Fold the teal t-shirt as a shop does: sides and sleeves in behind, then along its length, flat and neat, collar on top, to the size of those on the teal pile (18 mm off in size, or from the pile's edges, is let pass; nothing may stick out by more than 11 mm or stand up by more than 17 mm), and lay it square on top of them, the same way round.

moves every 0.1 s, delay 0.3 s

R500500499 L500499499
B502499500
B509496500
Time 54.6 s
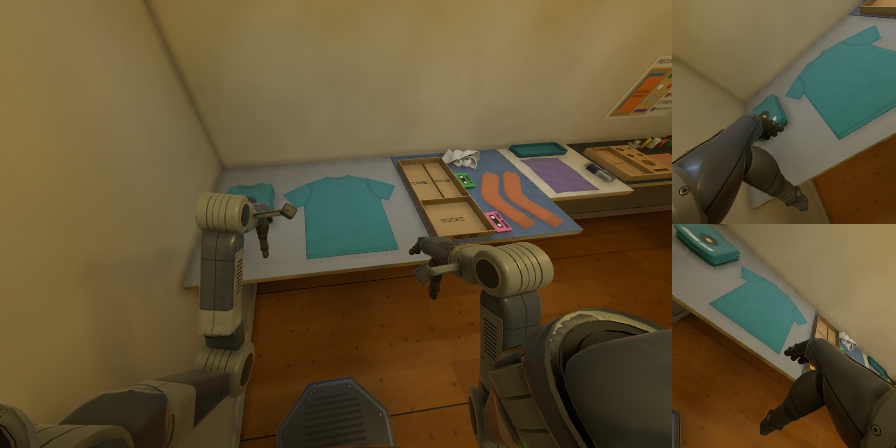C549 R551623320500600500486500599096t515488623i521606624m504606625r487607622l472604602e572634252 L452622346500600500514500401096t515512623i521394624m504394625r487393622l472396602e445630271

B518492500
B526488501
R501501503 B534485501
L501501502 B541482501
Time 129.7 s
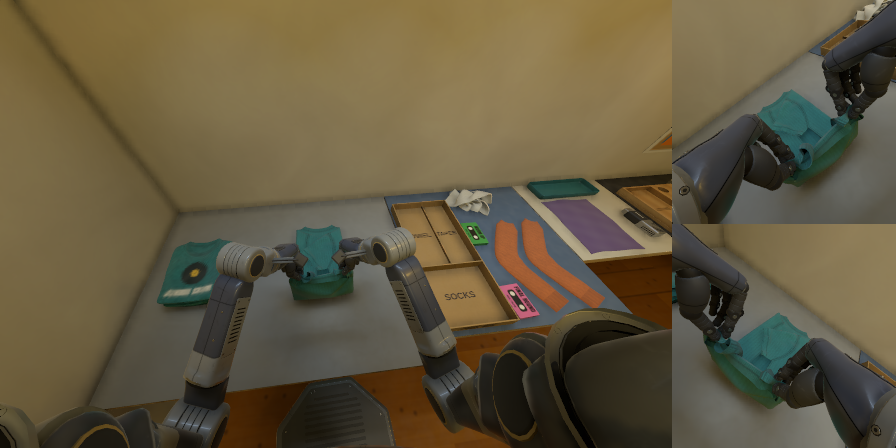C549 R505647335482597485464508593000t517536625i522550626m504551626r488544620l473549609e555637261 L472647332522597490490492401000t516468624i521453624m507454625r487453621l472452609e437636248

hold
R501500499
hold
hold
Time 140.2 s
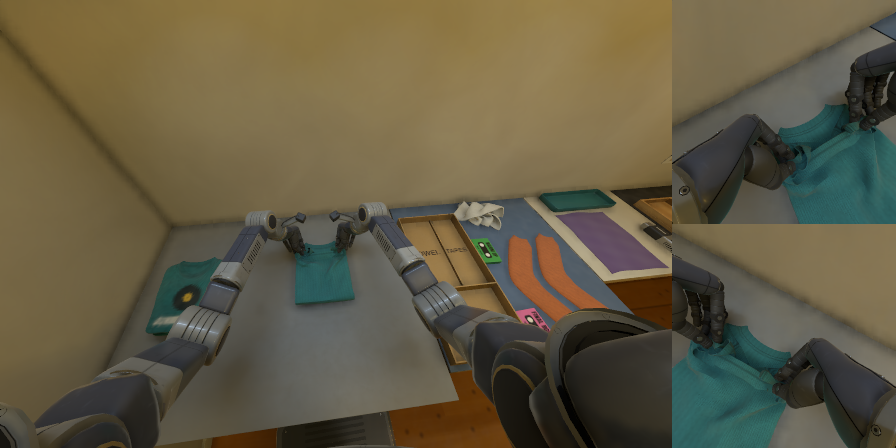C549 R502677374474589464477531592000t516536625i522550626m504551626r488544620l473549609e554623296 L467676371535589472502469405000t516467624i521453624m507454625r487453621l472452609e433621283

R500499499
hold
R500498499 L500499498
hold
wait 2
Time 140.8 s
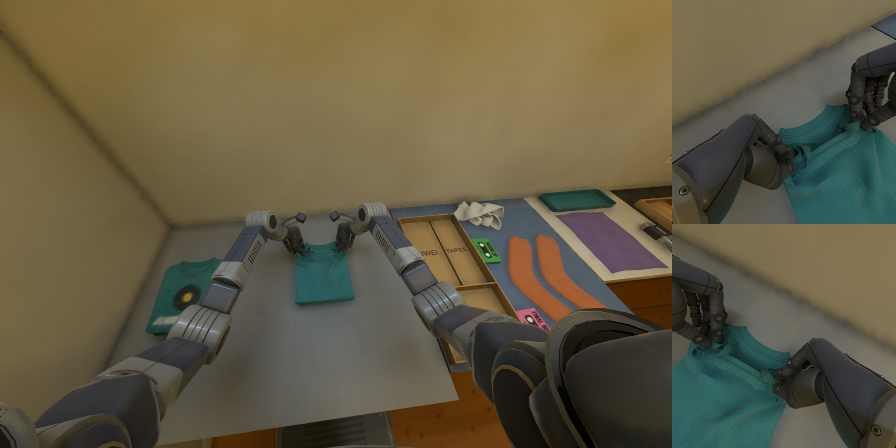C549 R502677374474589464477531592000t516536625i522550626m504551626r488544620l473549609e554623296 L467676371535590472502470405000t516467624i521453624m507454625r487453621l472452609e433621283

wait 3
R500499500 L500500501
R499500502 L500500503
R499501504 L500500503
R499500504 L499500503
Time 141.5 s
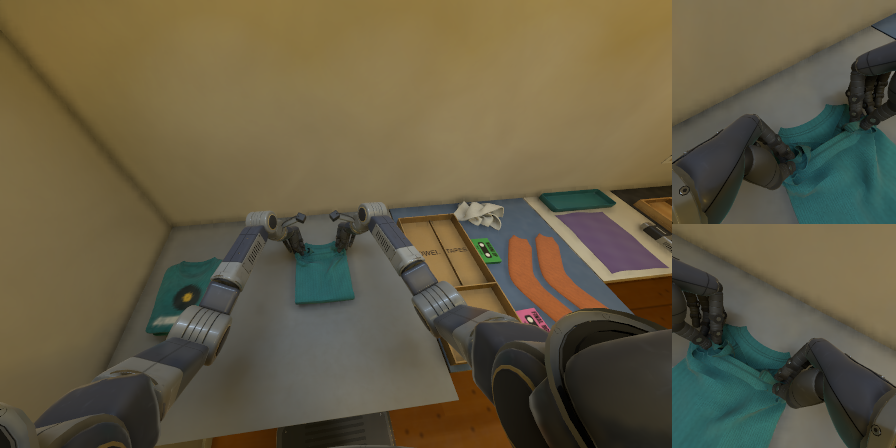C549 R502676374474589464477531592000t516536625i522550626m504551626r488544620l473549609e554623297 L467677371535590472502469405000t516467624i521453624m507454625r487453621l472452609e433621283

R500500503 L499500503
hold
R500500500 L500500500
hold
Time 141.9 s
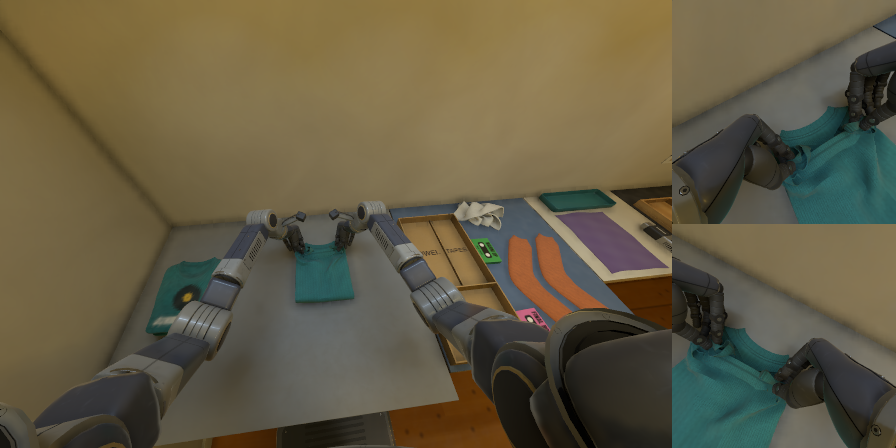C549 R501677376474589464477531592000t516536625i522550626m504551626r488544620l473549609e554621298 L467677373535590472502469405000t516467624i521453624m507454625r487453621l472452609e433619285

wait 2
Lt503472489
Rt501525489i498489495m500497497r499506502l498505501 Lt502478492i499509496m497502498r499495501l499495501
Rt499503497i499507500m499511500r498520503l497515502 Lt500497499i500489502m498488501r499486501l498485502
Rt499484500i500523500m499523501r499528502l499527500 Lt499515501i500475501m498471502r499475502l500473501
Rt499477500i499525499m500519500r500527501 Lt499521502i499472500m499470502r500478500
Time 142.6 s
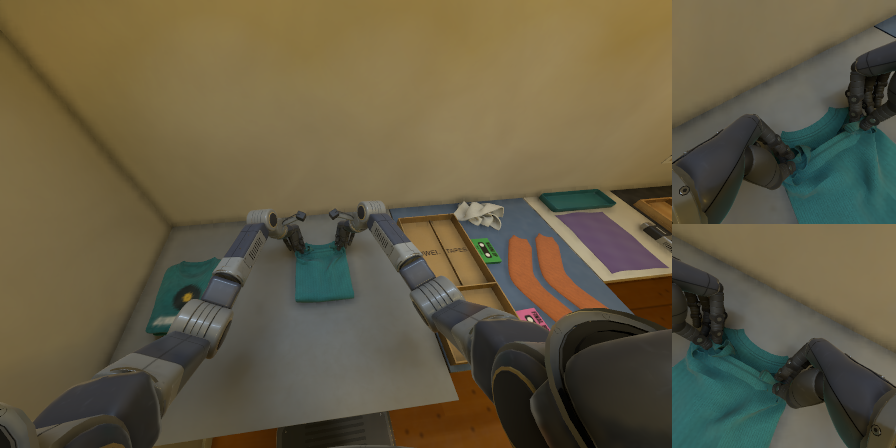C549 R501677376474589464477531592000t516536625i522551626m504552626r488545620l472550610e553621299 L467677373535590472502470405000t516467624i522453625m506453625r487452622l472450609e433619285

Rt499478501i499520499m500513499r501514499 Lt499518501i499480499m499482499r502487499l501488499
Rt500490500m500507499r501507499l502507499 Li499490500r501491499l501493498
Rt500498500i500502500 Lt500502500i499497500m500499499
Li500499500
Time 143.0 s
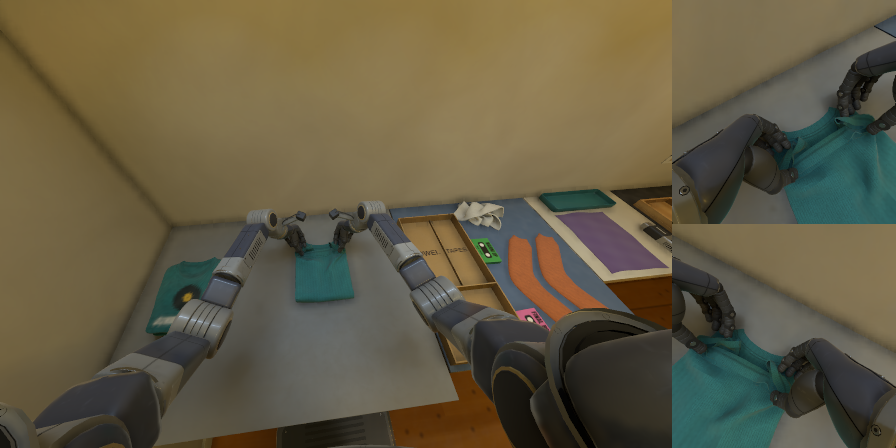C549 R501677376474589464477531592042t515518624i521576625m504573625r487576622l471576610e553621299 L467677373535590472502469405043t515483625i521425625m504423626r487427622l471425610e433619285

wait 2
R500498499 L500499499
R500498500 L500498500
R500498502501500500500 L500498501
R500498502502500500500 L500498502502500500500
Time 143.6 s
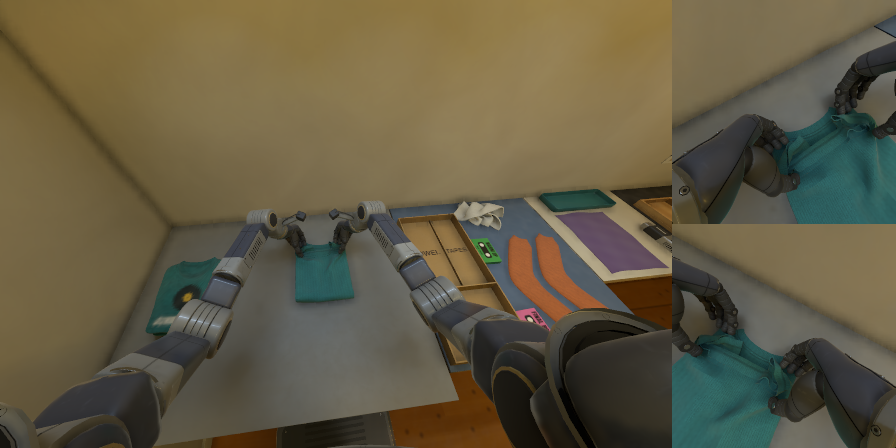C549 R501677376474589464477531592047t515516624i521578625m504578625r488578622l473580609e554621299 L467677373535590472502469405047t515485625i521422625m504422625r487421622l472420609e433619285

R500498502502500500500 L499497503503500500500
R500498502502500500500 L499498503502500500500
R499498503502500500500 L499498503502500500500
R499498504503500501500 L500498504503500501500
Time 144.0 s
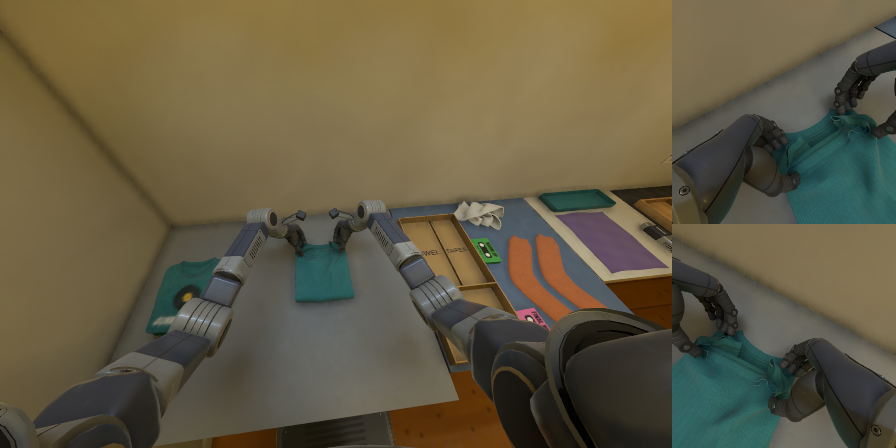C549 R501677377474590466477529593047t515516624i521578625m504578625r488578622l473580609e553621299 L467677374535590474502471404047t515485625i521422625m504422625r487421622l472420609e433619285

R499498505 L499498504
R500498504502500500500 L499498504502500500500
R499497503503500500500 L500497503503500500500
R499497502503500500500 L500498502
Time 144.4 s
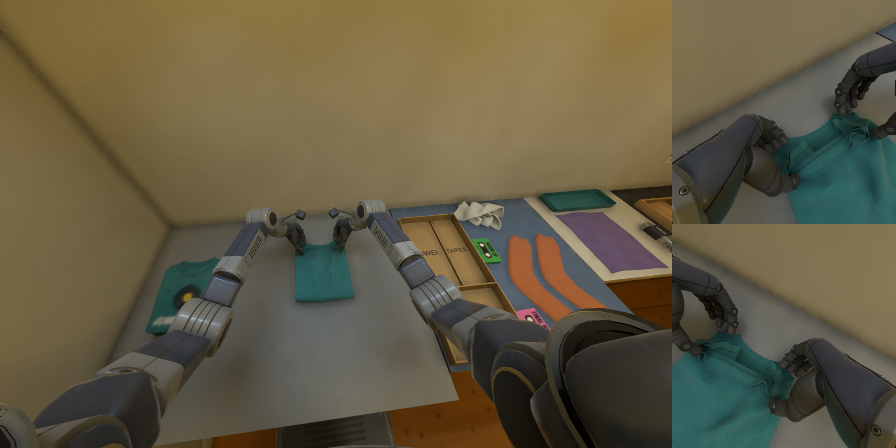C549 R501676379473591469477526594047t515516624i521578625m504578625r488578622l473580609e553621299 L466676376534591477502474403047t515485625i521422625m504422625r487421622l472420609e434618286

R500498502 L499499501502500500500
R500499501 L500498501501500500500
L500499500
hold
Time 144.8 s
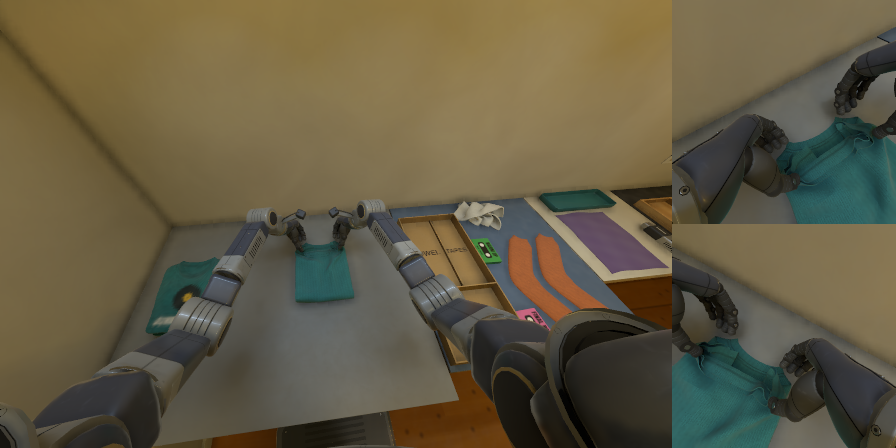C549 R501675381473592472477523595047t515516624i521578625m504578625r488578622l473580609e553621299 L466676378534592479502477403047t515485625i521422625m504422625r487421622l472420609e434618286

R500499499
R500499499
hold
R500492497 L498494497501501500500
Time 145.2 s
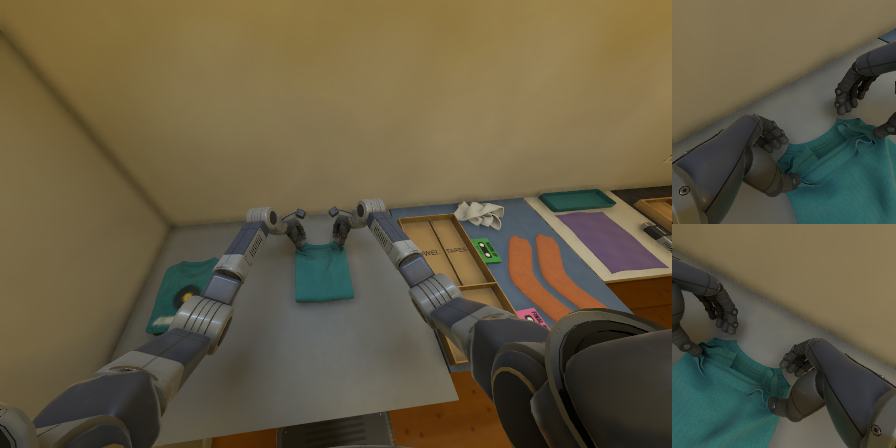C549 R501675382473592472477523595047t515516624i521578625m504578625r488578622l473580609e553620300 L466675379534592480502478403047t515485625i521422625m504422625r487421622l472420609e434618286

R499483496501501498500 L496488495502501500500
R498479493501501497500e505499501 L493484493502501500500
R497481491500501497500 L491484491502502500500
R497486490500501498500 L490484489502502500500
R495491488501501498500 L489484489503502500500e490505490
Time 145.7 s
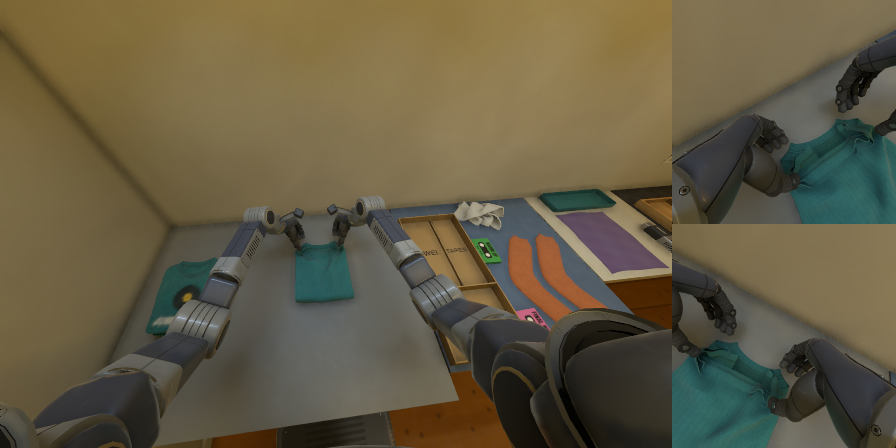C549 R500670380475593473478522595047t515516624i521578625m504578625r488578622l473580609e554621299 L464671377533592481501480402047t515485625i521422625m504422625r487421622l472420609e432620284

R492495485501501496500 L486484486503503501500
R489498481500500494500 L483484483504504502500
R484499475500500493500 L478484479504505502500
R480500471500501493500 L473483476504506502500
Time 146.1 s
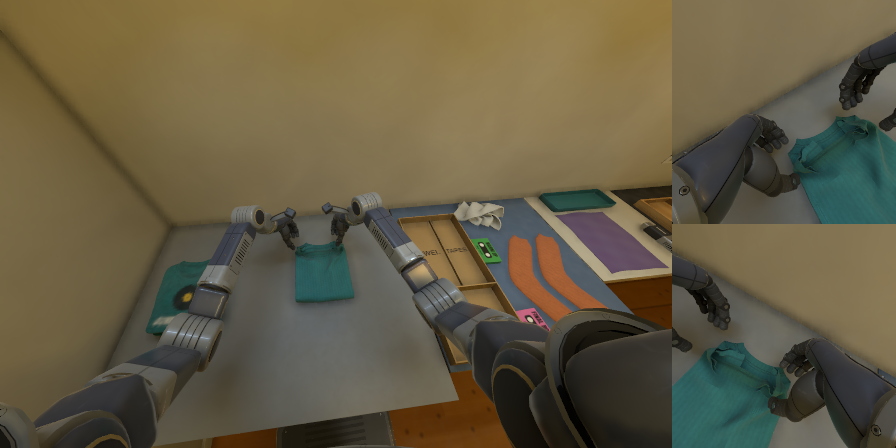C549 R498666376479594474481522596047t515516624i521578625m504578625r488578622l473580609e555622297 L459664373532593484498484401047t515485625i521422625m504422625r487421622l472420609e428623278

R478501470501501493500 L470482473505506503500
R478501471501500493500 L469483471505506503500
R482501475500500493500 L471484471504506503500
R487502481500500493500 L474485472504506503500
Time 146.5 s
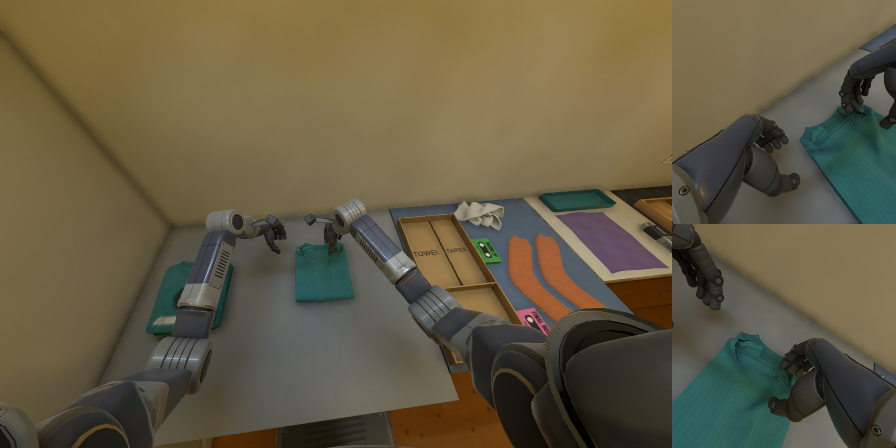C549 R490666364488596475485523596047t515516624i521578625m504578625r488578622l473580609e552625293 L447657363527596489490492401047t515485625i521422625m504422625r487421622l472420609e425628268

R492507488500500495500 L480487474504506503500
R496511493 L486489477504506502500
R498515495 L491490480503505502500
R499516497 L495491482502504502500
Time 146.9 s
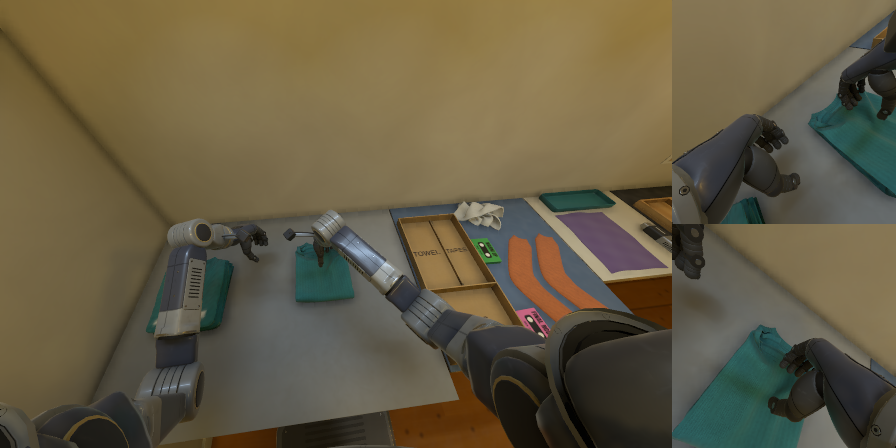C549 R484668356498597476487524596047t515516624i521578625m504578625r488578622l473580609e549626293 L436651351522597494482498402047t515485625i521422625m504422625r487421622l472420609e425632258

R500513500 L497492483501503502500
R500508504 L498492483501503502500
R499503508 L498492483501503501500
R499500510 L499493484501503501500
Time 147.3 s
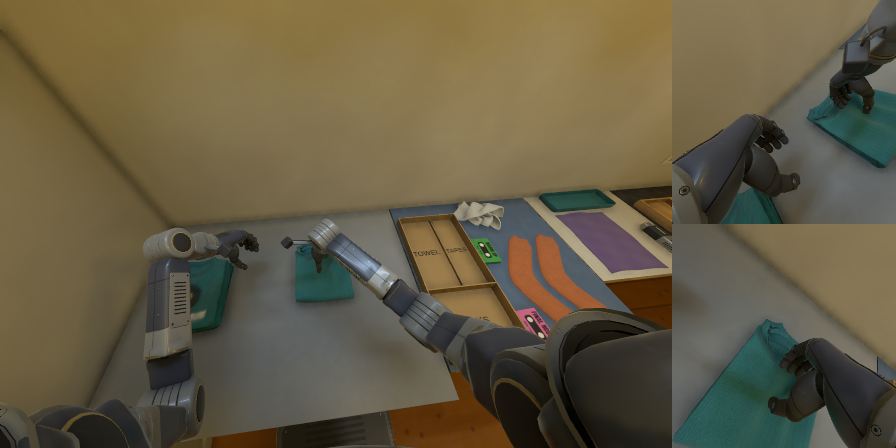C549 R483674355498597475487524596047t515516624i521578625m504578625r488578622l473580609e548627291 L432647343519598497476502403047t515485625i521422625m504422625r487421622l472420609e427633253

R499498512 L499493484501503501500
R499498515 L498493484501503502500
R499499515 L498493485501503502500
R499499514 L499494485501503501500
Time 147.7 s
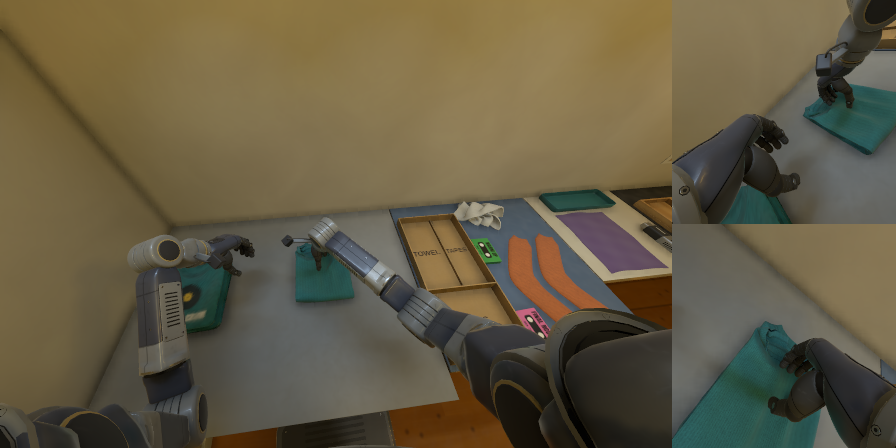C549 R483675360498597475487524596047t515516624i521578625m504578625r488578622l473580609e546625294 L431644336517599498471503404047t515485625i521422625m504422625r487421622l472420609e429635249

R499499514 L500494485501502501500
R499500514 L500494485501502502500
R499501513 L500494486501503502500
R499502513 L500494487501503501500
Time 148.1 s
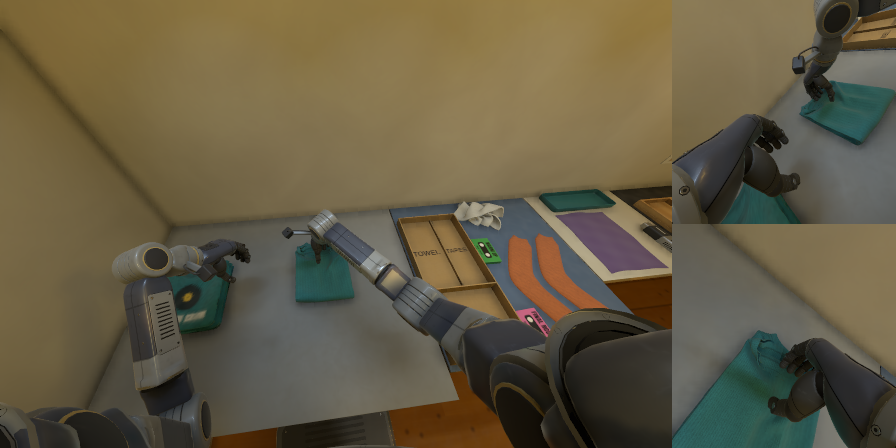C549 R482675367498597475487525596047t515516624i521578625m504578625r488578622l473580609e544621299 L430642330514599500468504405047t515485625i521422625m504422625r487421622l472420609e432635246

R499502512 L500495487501503501500
R499500511 L500495487501503502500
R499500509 L500495488501503502500
R500499507 L501496488501503501500
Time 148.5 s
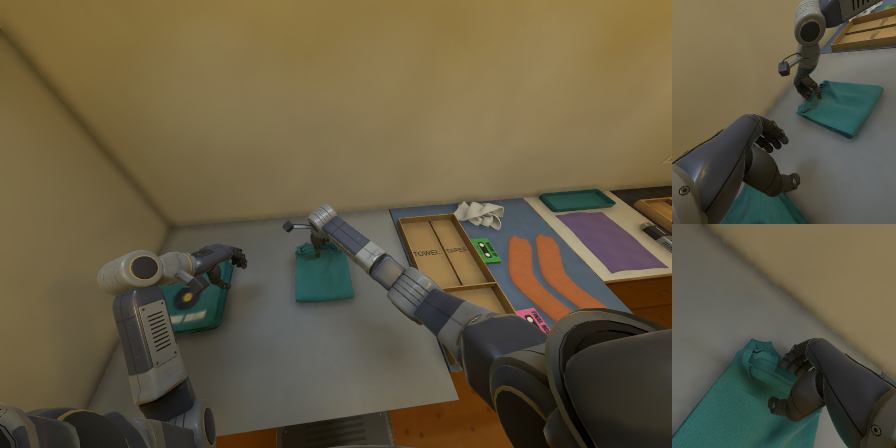C549 R481676373498597475487525596047t515516624i521578625m504578625r488578622l473580609e541617303 L430639324512599501463505407047t515485625i521422625m504422625r487421622l472420609e434636244

R500495504 L501497488501503501500
R500491501 L501497489501503502500
R501486498 L501497490501503502500
R502481497e506497504 L501498490501503501500
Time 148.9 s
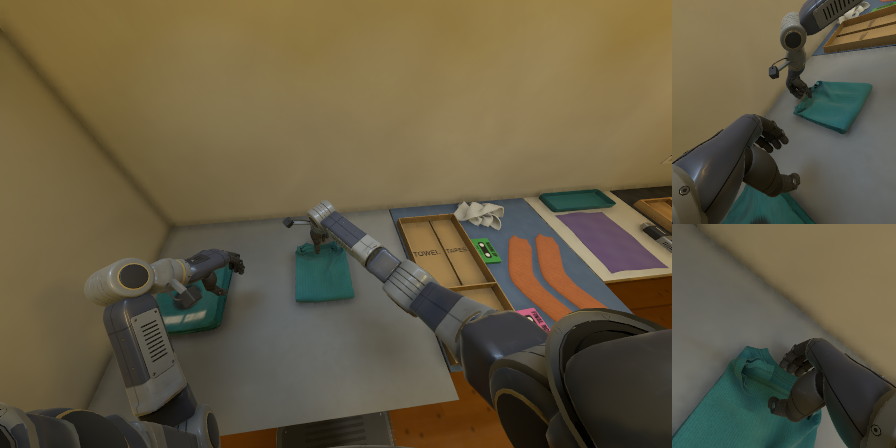C549 R481675376498597475487524596047t515516624i521578625m504578625r488578622l473580609e539615305 L430638319510600502459506409047t515485625i521422625m504422625r487421622l472420609e436637242

R502476495 L502498491502502501500
R501472495 L502498492502502501500
R501480495 L501499494501502501500
R501492498
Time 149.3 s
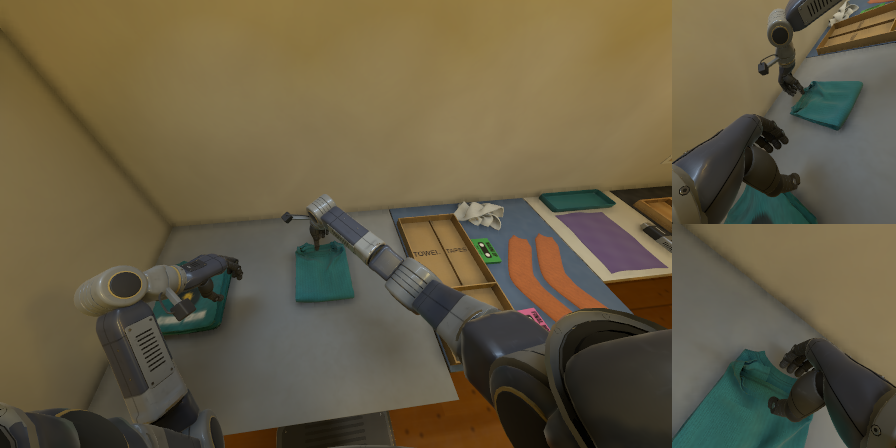C549 R481668376498597476487524596047t515516624i521578625m504578625r488578622l473580609e541614306 L430637316508600504455507411047t515485625i521422625m504422625r487421622l472420609e439637240

hold
R500499499
hold
Rt500498500i500502500m500502500r500502500l500503500
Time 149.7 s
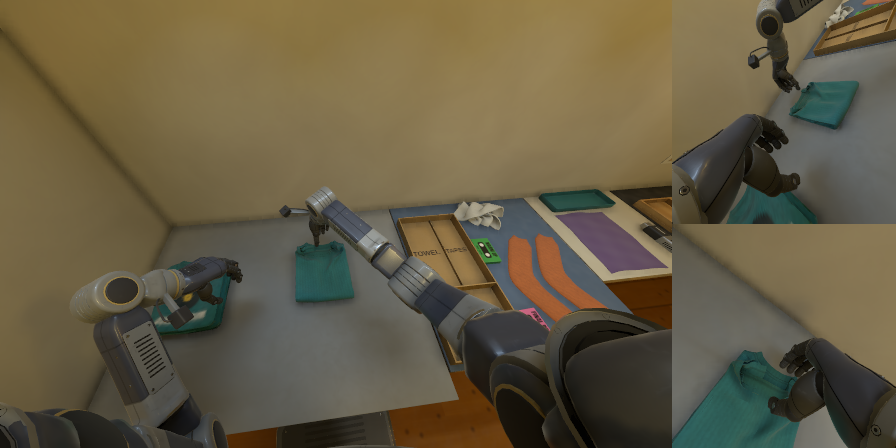C549 R481663375498597475487524596047t515516624i521578625m504578625r488578622l473580609e542614306 L430637315507600505454508412047t515485625i521422625m504422625r487421622l472420609e440637239

R498499489t500490500i500511500m500511500r500511500l500511499
R494500477t500481500i500518500m500519500r500516500l500517497
R493500472t500478499i500522499m500522500r500520500l500519493
R492500473t500482499i500516499m500518500r500519500l500513494
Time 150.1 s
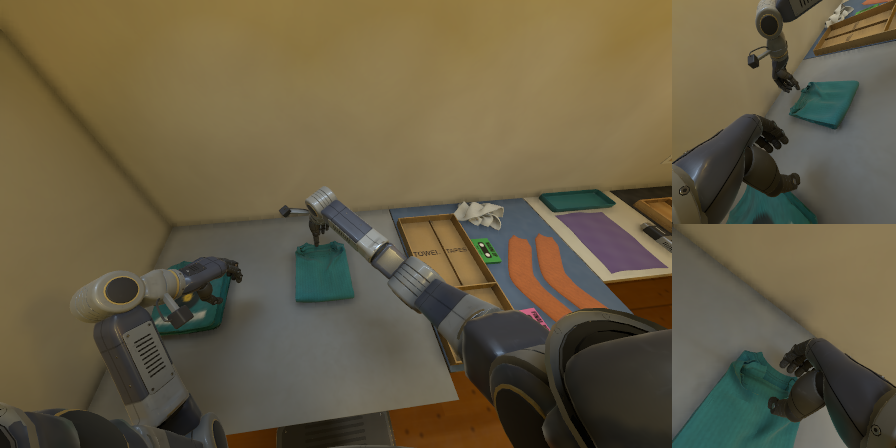C549 R480662373498597475487524596054t515513624i521581625m504581625r488582622l472585609e542615306 L430637314507600505454508412047t515485625i521422625m504422625r487421622l472420609e440637239

R493501475
R493501476i500503499l500502499
R494501478t500499500
R495501480
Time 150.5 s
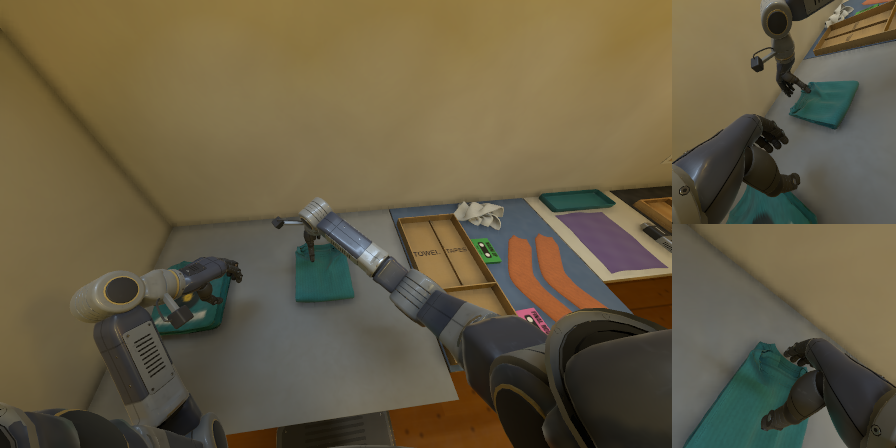C549 R477663362498597476487524596096t515489623i521605625m504605626r487606622l472604602e543620300 L430637315507600505454508412047t515485625i521422625m504422625r487421622l472420609e440637239

R496501482i500501500
R496502484l500501500
R497502487
R498502489
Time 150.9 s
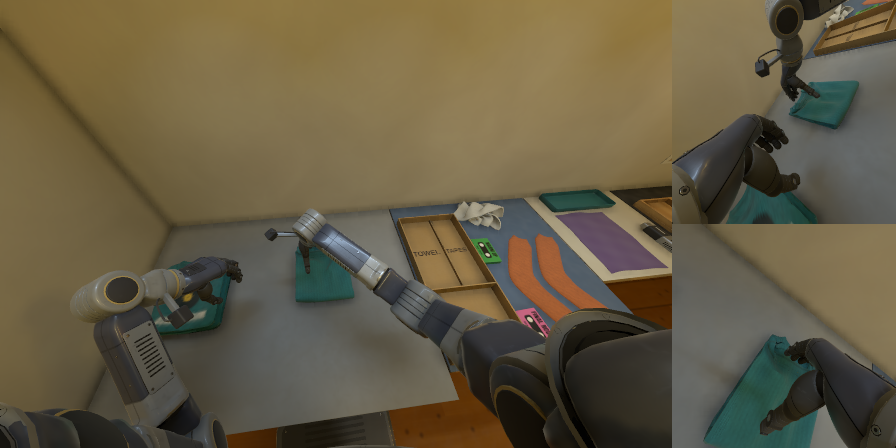C549 R474664353498597476487524596096t515488623i521606624m504606626r487607622l472604602e543623296 L430637315507600505454508412047t515485625i521422625m504422625r487421622l472420609e440637239

R498502492
R499503495
R500505497
R501509498
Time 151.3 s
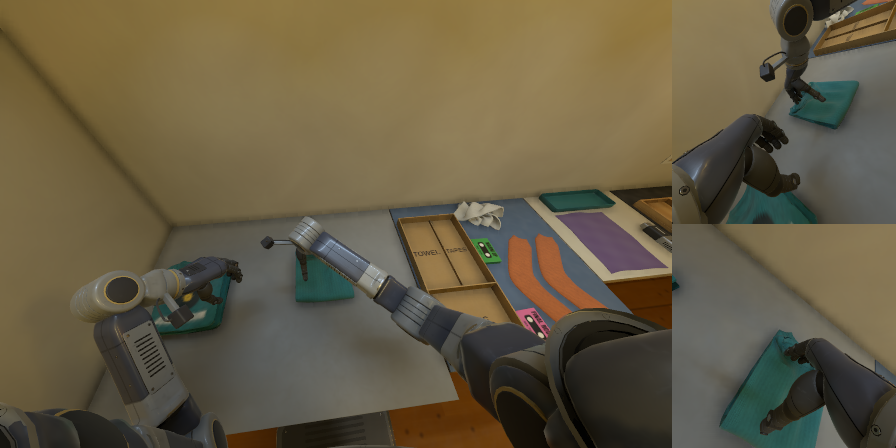C549 R473665349498597475487524596096t515488623i521606624m504606626r487607622l473603603e543625294 L430637315507600505454508412047t515485625i521422625m504422625r487421622l472420609e440637239

R501513499
R501516499
R501516500
R501515500
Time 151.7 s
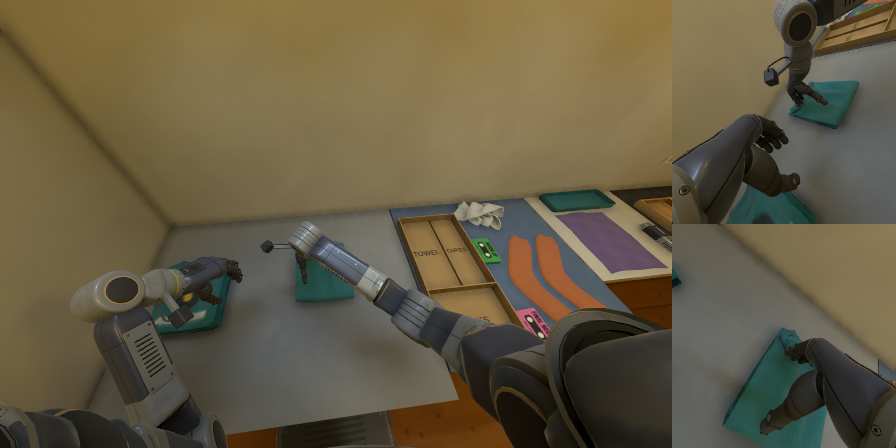C549 R473669348498597475487524596096t515488623i521606624m504606626r487607622l473603603e543625293 L430637315507600505454508412047t515485625i521422625m504422625r487421622l472420609e440637239

R500512501
R500509503e500498504
R500504506
R500501507
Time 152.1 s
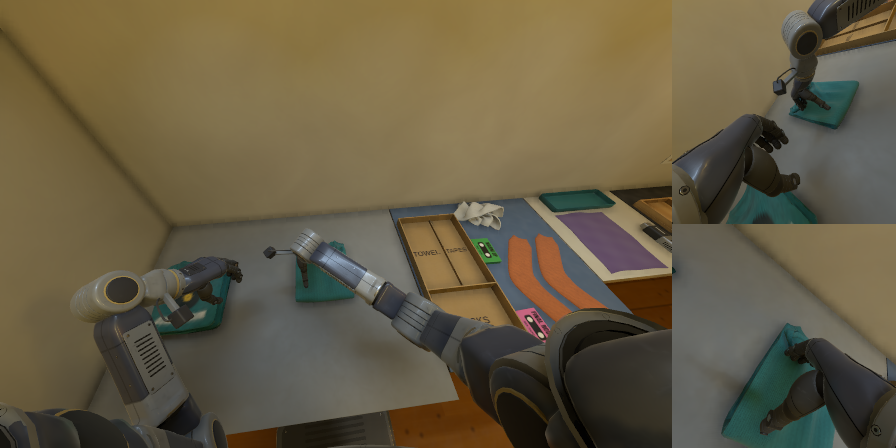C549 R473676348498597475487524596096t515488623i521606624m504606626r487607622l473603603e543626292 L430637315507600505454508412047t515485625i521422625m504422625r487421622l472420609e440637239

R499499508
R499498509
R499498510
R499498510
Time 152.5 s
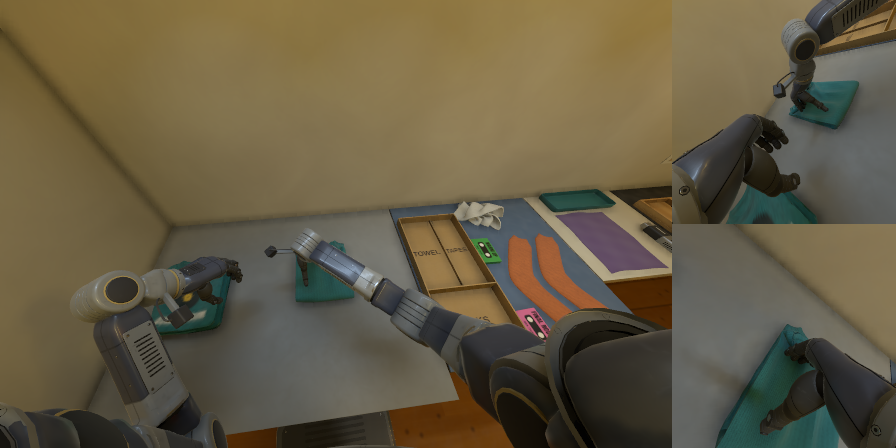C549 R472677352498597475487524596096t515488623i521606624m504606626r487607622l473603603e542625294 L430637315507600505454508412047t515485625i521422625m504422625r487421622l472420609e439637239

R500499510
R500498511
R499499511
R499500511
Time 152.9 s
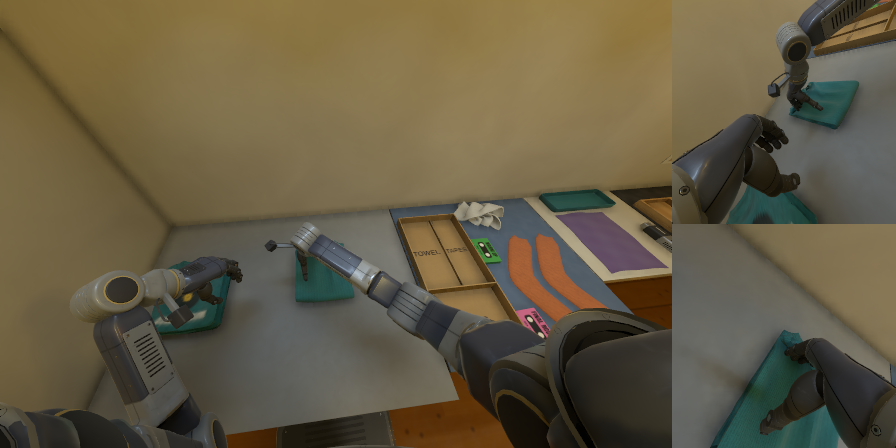C549 R472677356498597475487524596096t515488623i521606624m504606626r487607622l473603603e541622297 L430637315507600505454508412047t515485625i521422625m504422625r487421622l472420609e439637239

R499500511
R499500512
R500501511
R500500510
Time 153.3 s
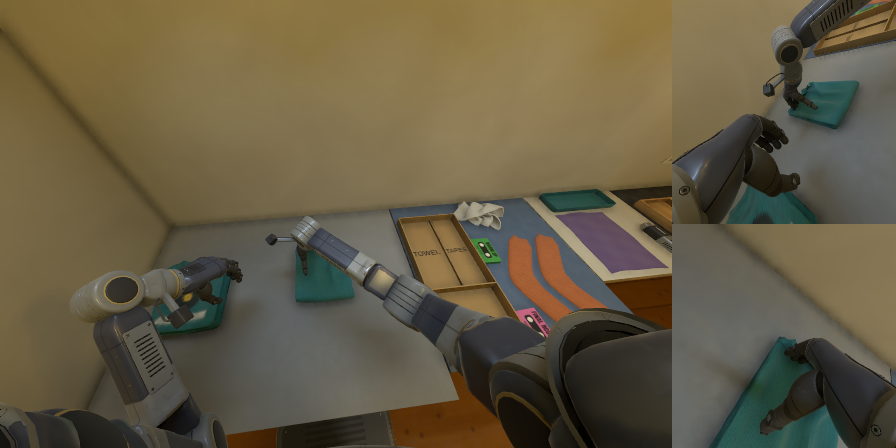C549 R471677362498597475487524596096t515488623i521606624m504606626r487607622l473603603e538619300 L430637315507600505454508412047t515485625i521422625m504422625r487421622l472420609e439637239

R499499509
R499498507
R501495504
R504491501
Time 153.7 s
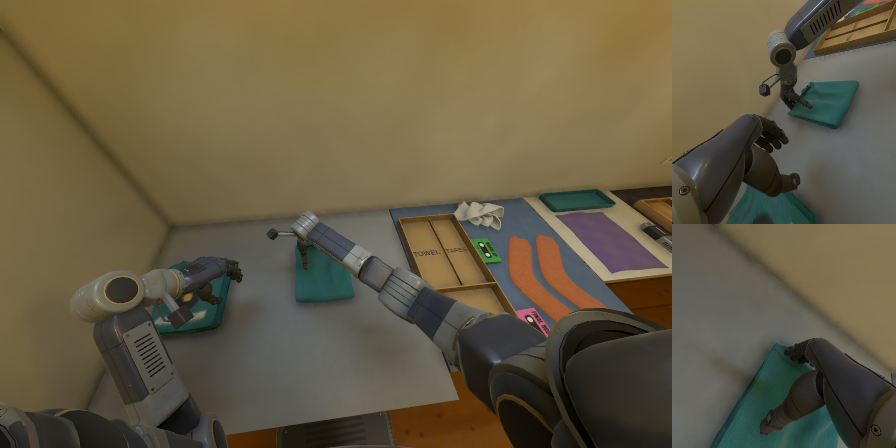C549 R470677367498597475487525596096t515488623i521606624m504606626r487607622l473603603e536616303 L430637315507600505454508412047t515485625i521422625m504422625r487421622l472420609e440637239

R506484499
R508478497
R511471494
R513467492e513501502
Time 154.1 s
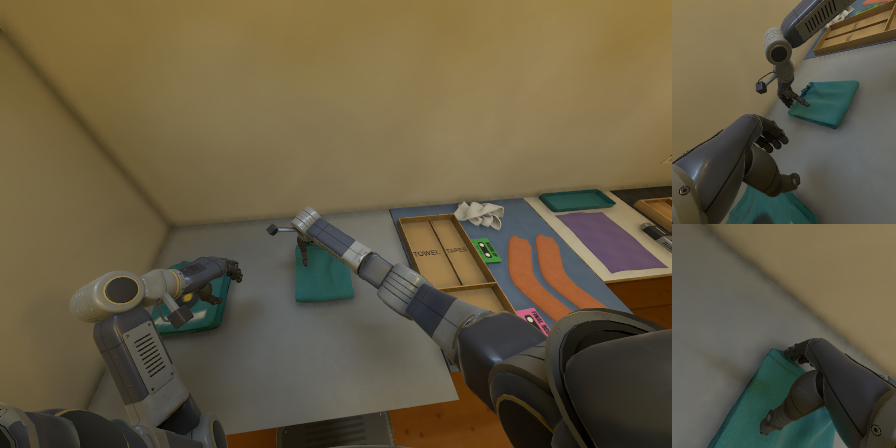C549 R471673368498597475487524596096t515488623i521606624m504606626r487607622l473603603e537616303 L430637314507600505454508412047t515485625i521422625m504422625r487421622l472420609e440637239

R509477494
R504491497
R501498499
hold
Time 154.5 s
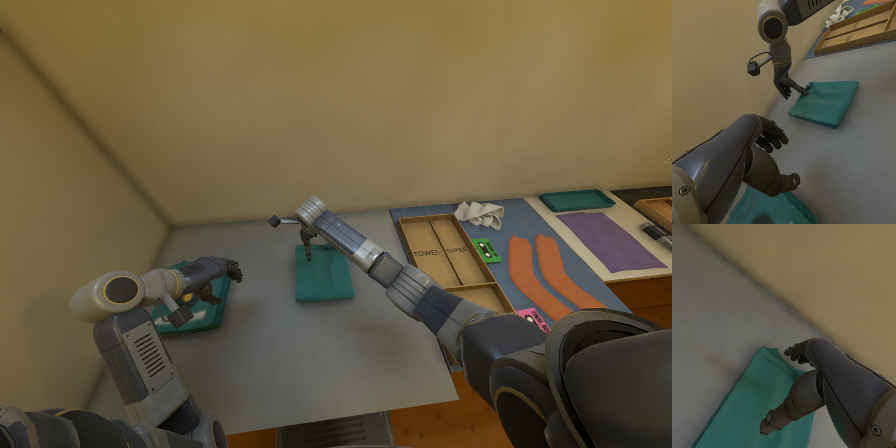C549 R475661366498597476487524596096t515488623i521606624m504606626r487607622l473603603e541617304 L430637315507600505454508412047t515485625i521422625m504422625r487421622l472420609e439637239

R501499499
R514500491
R530501482
R538502478
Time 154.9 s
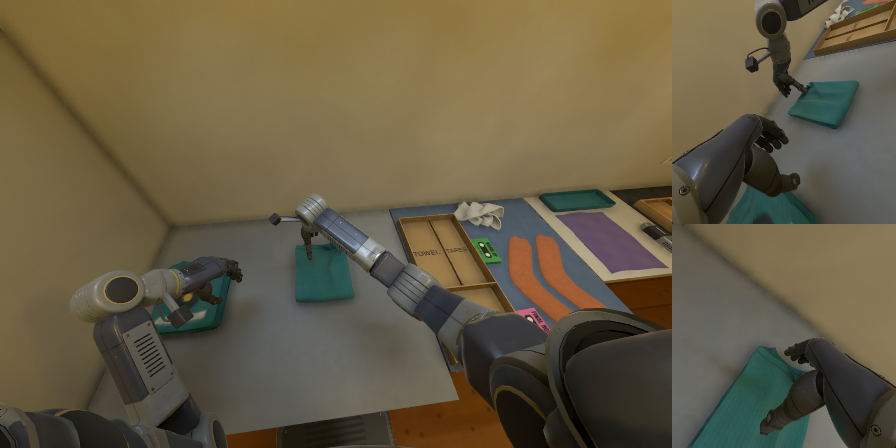C549 R476661366498597475487524596096t515488623i521606624m504606626r487607622l473603603e541617303 L430637315507600505454508412047t515485625i521422625m504422625r487421622l472420609e440637239

R536503479
R531505482
R525506485
R518506489
